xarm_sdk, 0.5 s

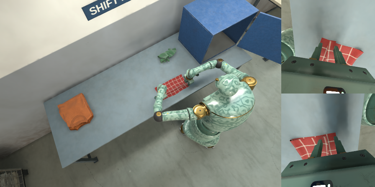R 446 48 35, -1 0 -100, -100 -3 1, 38. L 450 360 36, 1 -1 -100, 100 4 1, 38. Base. Camera -42 685 1547, 39 -9 -92, -47 -88 -11
right.set_servo_cartesian([445.9, 47.8, 35.1, 179.6, 0.2, -88.3])
right.set_gripper_position(294)
left.set_servo_cartesian([450.1, 359.7, 36.2, 179.7, 0.6, 92.3])
left.set_gripper_position(293)
base.move(0.0, 0.0, 0.0)

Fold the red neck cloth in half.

right.set_servo_cartesian([464.6, 23.1, 90.5, 179.7, 0.4, -75.6])
left.set_servo_cartesian([433.6, 388.1, 92.0, 179.9, 0.3, 108.7])
